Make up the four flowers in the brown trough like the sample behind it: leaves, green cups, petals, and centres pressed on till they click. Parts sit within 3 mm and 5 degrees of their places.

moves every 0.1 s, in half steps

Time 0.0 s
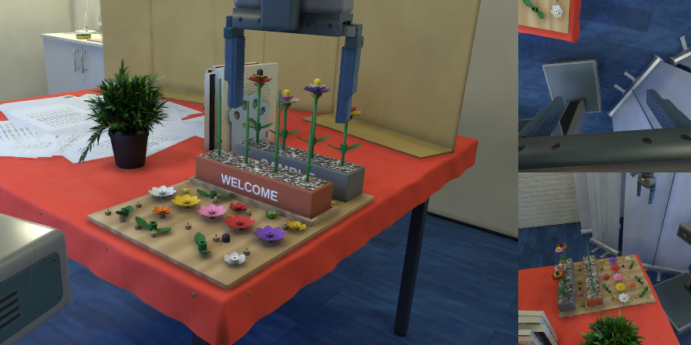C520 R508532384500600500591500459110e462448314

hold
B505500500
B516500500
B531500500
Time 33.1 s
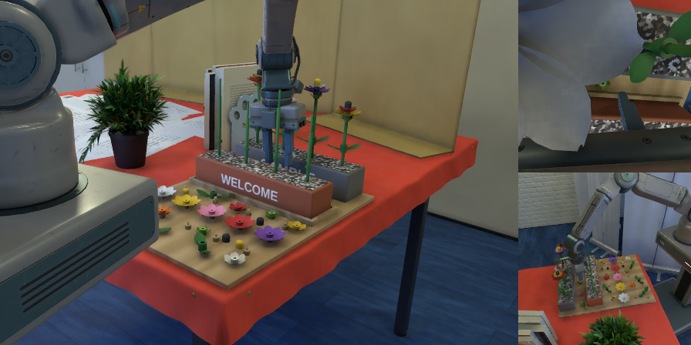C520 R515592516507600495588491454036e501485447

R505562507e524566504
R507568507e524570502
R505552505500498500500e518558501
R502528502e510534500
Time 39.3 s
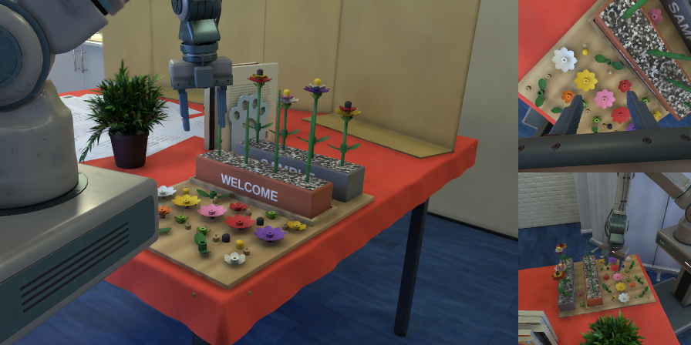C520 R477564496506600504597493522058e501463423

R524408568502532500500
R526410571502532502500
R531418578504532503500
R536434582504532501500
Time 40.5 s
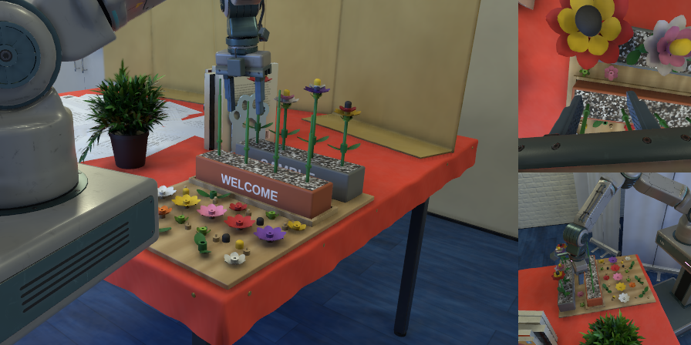C520 R497571531507600504590496456058e498480448

R510592502502516500500
R506568499502510500500
R502536498
hold
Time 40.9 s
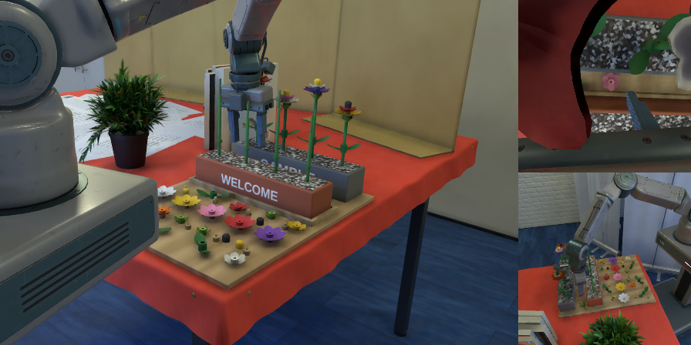C520 R498586531507600505586496448058e500488451

hold
R500498500
R502504500
R504532499500502500500
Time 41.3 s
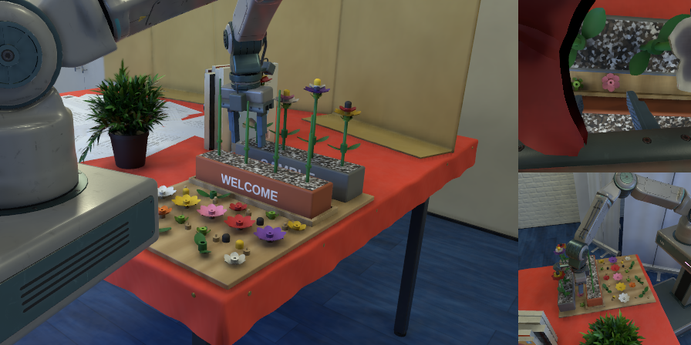C520 R498586531507600505586496449058e500489451

R506560499
R506570499
R506562499
R504552499e498528512
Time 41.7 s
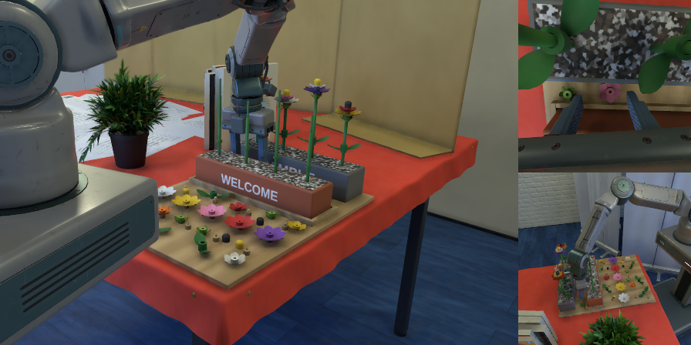C520 R499598531507600505585496448058e500497453

R504544499
R502526498
hold
hold
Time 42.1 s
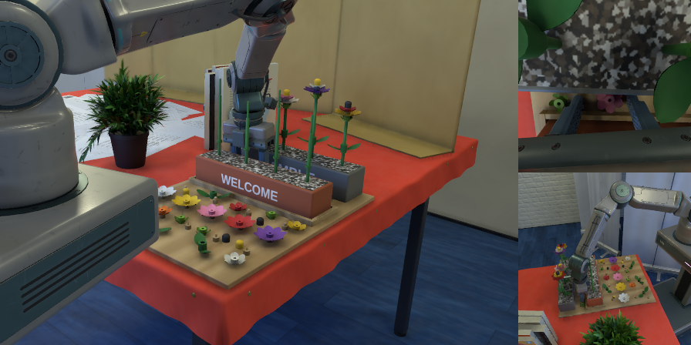C520 R500606531507600505585496448058e500500454

R500500500500500498486
hold
hold
hold
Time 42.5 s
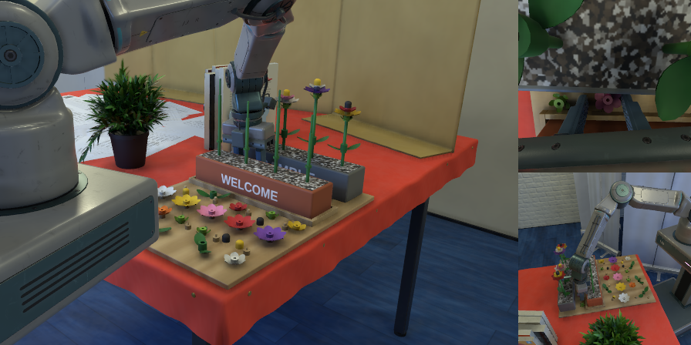C520 R500606531508600505585496448044e500500455

R500498500500500500487
hold
hold
hold
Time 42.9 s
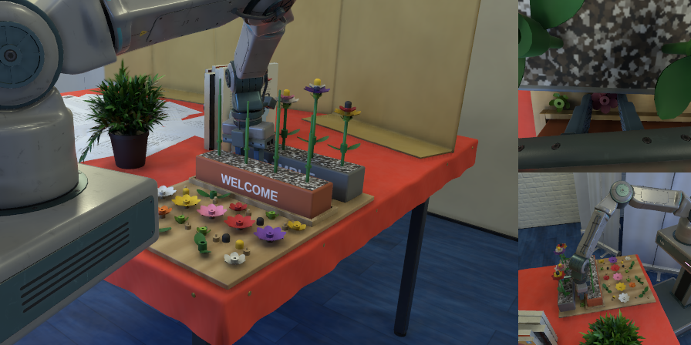C520 R500606531508600505585496448033e500500455

R498472500
R494442501
R490414500500496500500
R488400500500494502500
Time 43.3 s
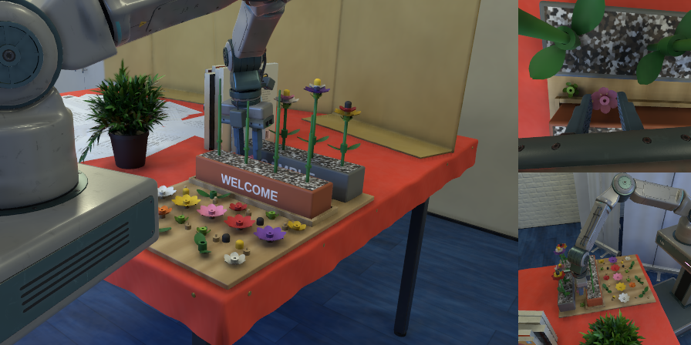C520 R499592531508600505586496449033e500493452

R488388500500494502500
R484382500500494500500
R480378499500492500500
R476380498500490500500
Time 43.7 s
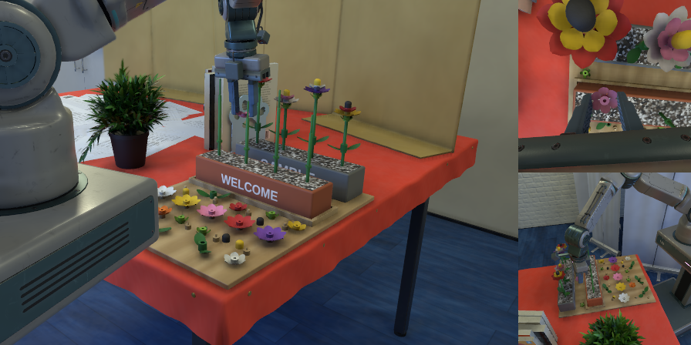C520 R495566531507600506589496454033e498479447

R471382493500490500500
R465386491500490500500e473436476
R452398483500492500500
R439422475498492500500
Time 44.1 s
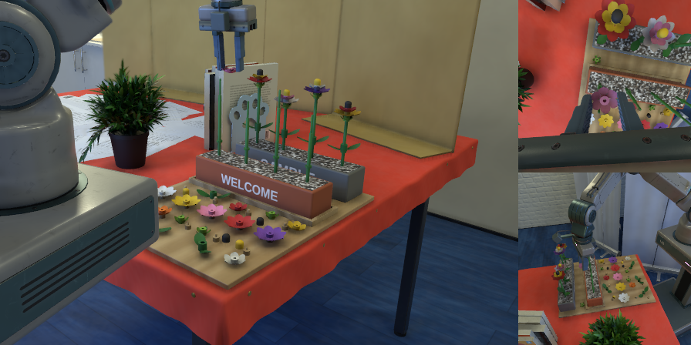C520 R486543528507600507592496461033e492465441

R430472465498492502500
R425526460500492502500
R433570461500490500500
R442594469500490500500
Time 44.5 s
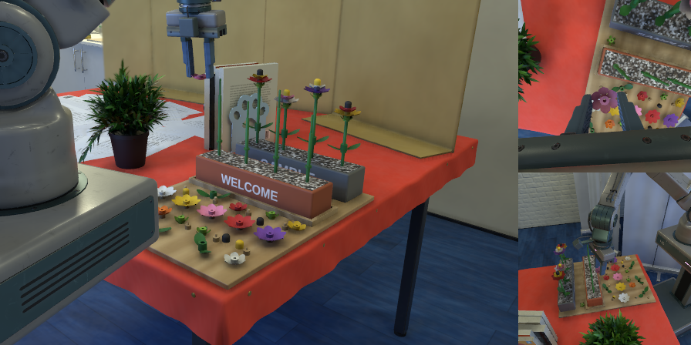C520 R471550520507600507594496467033e490459438

R455610475500490500500
R467616481500492502500
R474620486500492502500e516558539
R481622489500492500500e527576538
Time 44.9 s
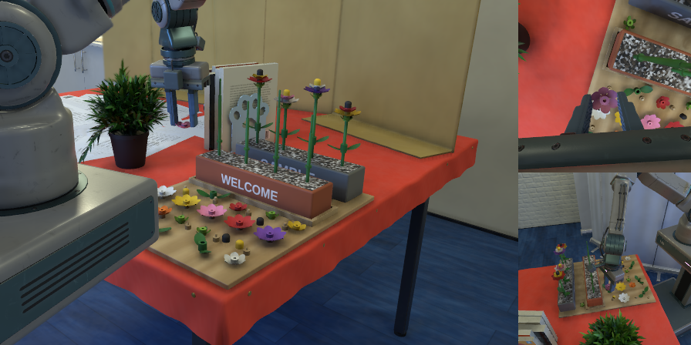C520 R464576517506600507596496473033e492468445

R487622492500492500500e535598538
R493618495500492500500e531600533
R496598497e514574528
R498572500500496500500
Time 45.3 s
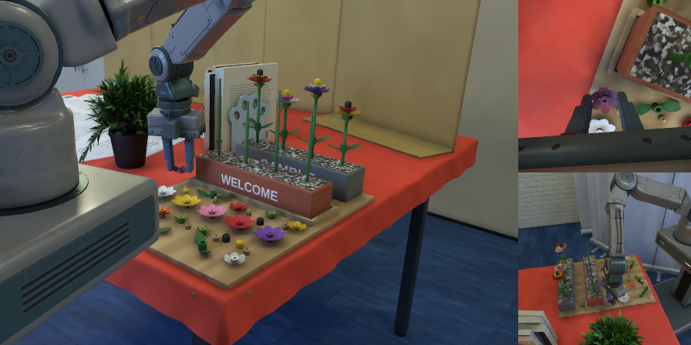C520 R462599516505600507597496478033e498488452

R500538500
hold
hold
hold
R500500500
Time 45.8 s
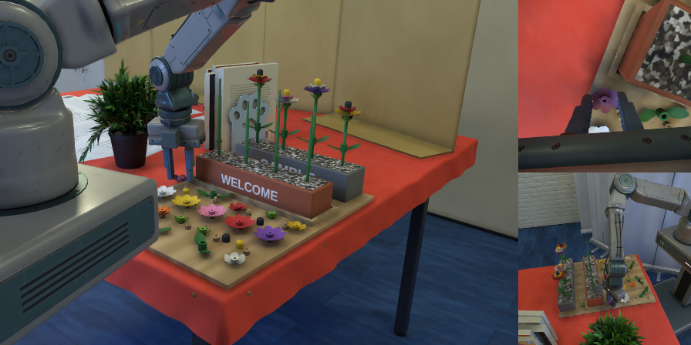C520 R462602516505600507598496478033e498491454

hold
R500504500
R500512500
R500516500
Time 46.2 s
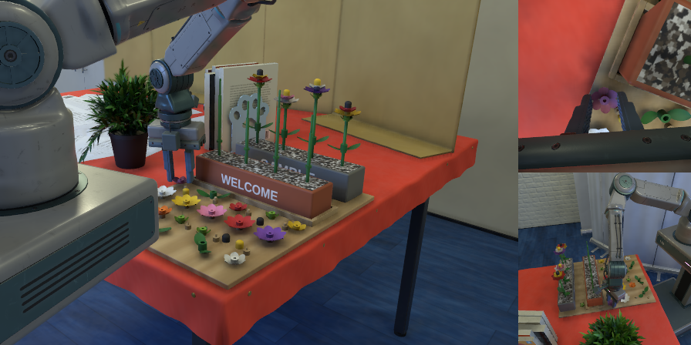C520 R462604516505600507598496479033e498492454

R500516500
R500510500
hold
hold
R502500498500500500511
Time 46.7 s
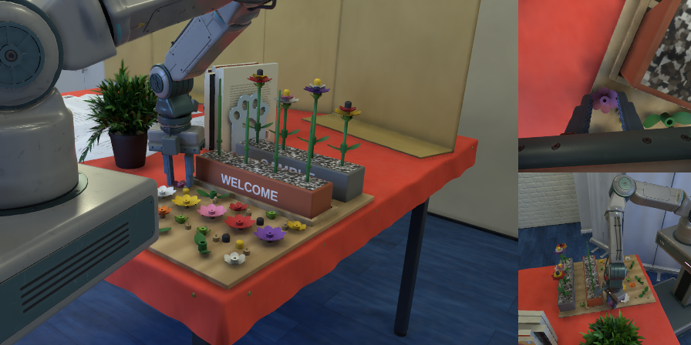C520 R462606516505600507598496479033e498493455

hold
R500500500
hold
hold
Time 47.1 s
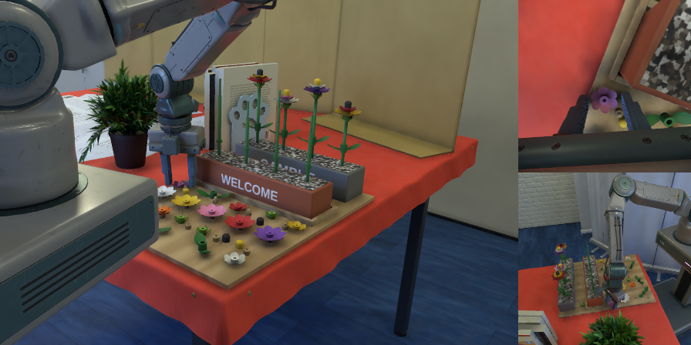C520 R462606516505600507598496479044e498493455

hold
R501478494498498500500
R505458483496494501482
R512456449490488502500
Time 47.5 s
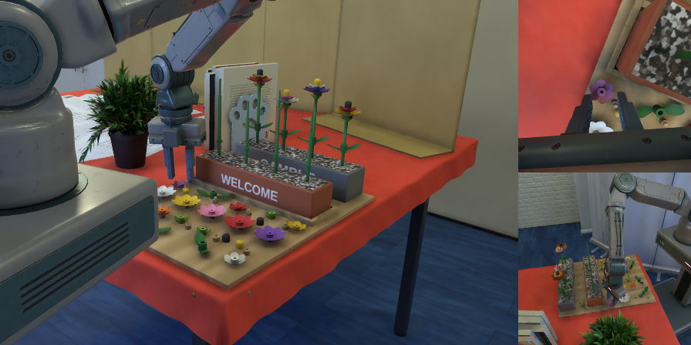C520 R463600513505600505598496482026e499490452

R519466414481480503500
R526478393473472504500
R530488383469466503500
R531496379467464501500
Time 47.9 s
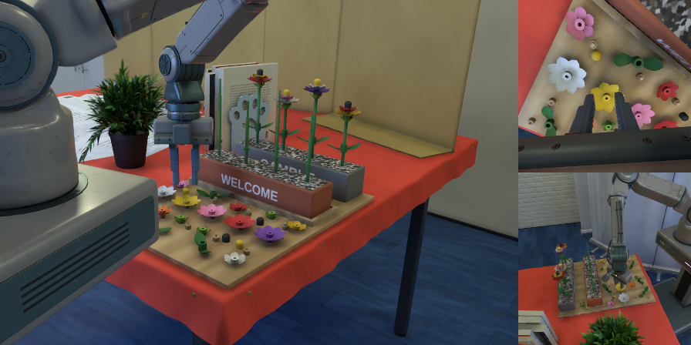C520 R468596489503599486600497504026e505485441

R533500380466464499500
R535502380464464497500
R535504378464464495500
R535504380469466493500
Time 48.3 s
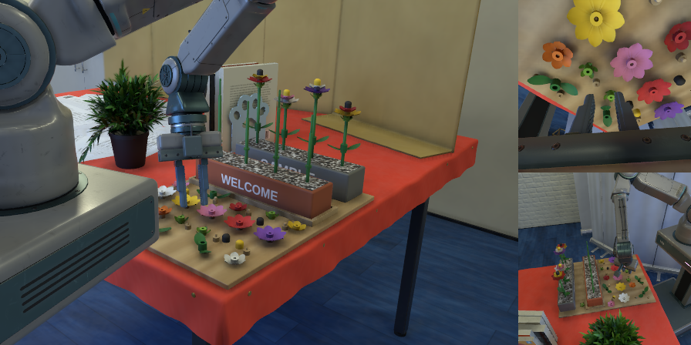C520 R474596467511594467596499528026e507482435

R534502386473470492500e510496477
R529502405479478493500e518508472
R520502432487486494500e516510476
R509500465
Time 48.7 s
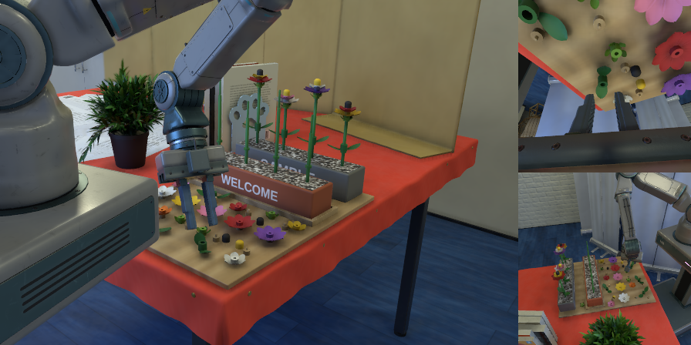C520 R480596446522587456590500544026e510482429

R502500488498498500500
R500500500
hold
R500504502
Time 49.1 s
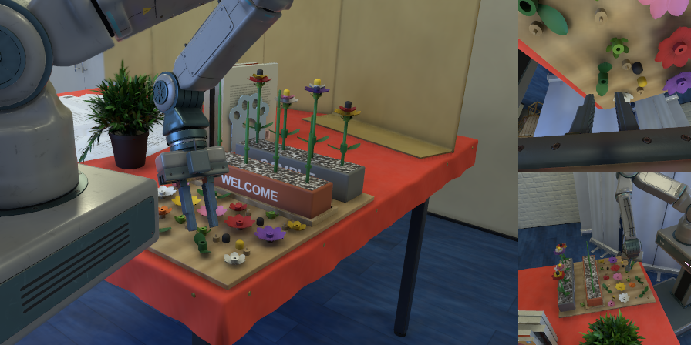C520 R481596445522587455589500545026e511482428

R500520500
R502536500
R502540500
R500534500
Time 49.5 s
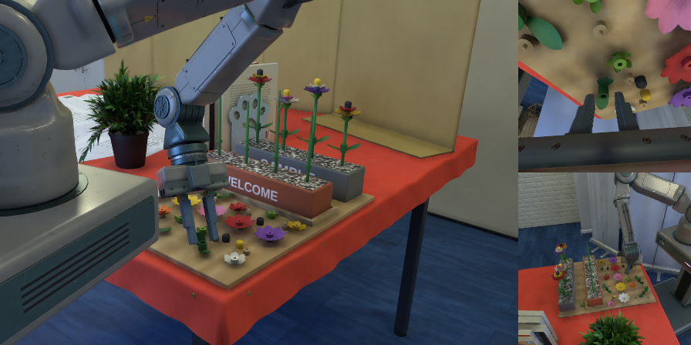C520 R481604445522587455589500545026e512488430

R500518500
R500506500
hold
R498500500500500500485
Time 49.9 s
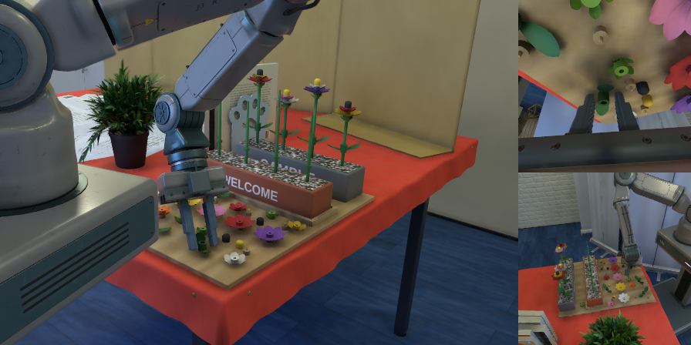C520 R481605445522587455589500545025e512490431

hold
hold
hold
hold
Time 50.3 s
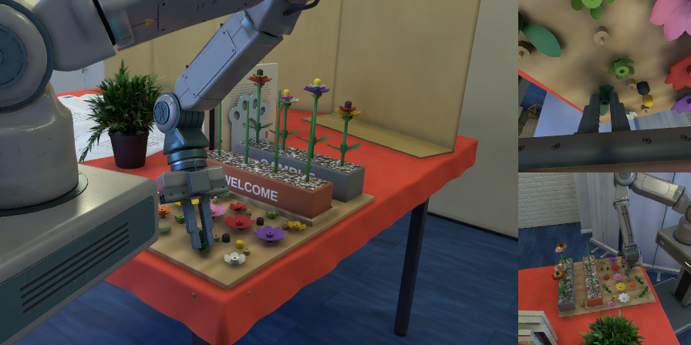C520 R481605445522587455589500545013e512490431

hold
R501476508500496500497
R501450520500490500500
R503432549500478498500
